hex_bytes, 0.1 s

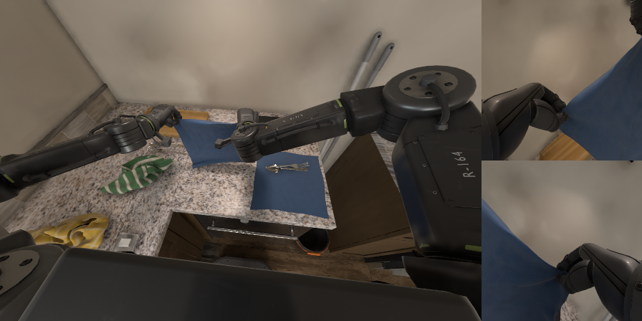R 7 383 427, 0 85 53, 0 -53 85, 0, tips 12 40 101, 19 45 105, 4 46 104, -10 42 102, -23 43 92. L -223 383 442, 13 85 51, -20 52 -83, 0, tips 13 -40 102, 19 -48 106, 4 -45 104, -11 -40 102, -23 -42 92. Base. Head 6 54. Camera 1542, 0 81 58, 100 0 0

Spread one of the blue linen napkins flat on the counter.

7F785D7897A1803801FFF8008008008008008008008008008008008008008008007FB79179585E7F1800FFF800800800800800800800800800800800800800800800800800800800800
